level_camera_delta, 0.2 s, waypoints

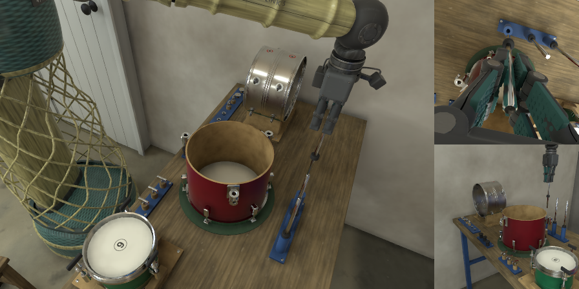R 256 435 515, -1 100 0, -46 0 -89, 8. Base. Camera 1556, 1 70 71, 100 -2 0

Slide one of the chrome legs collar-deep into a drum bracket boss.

R494496511500500500492 B500500500
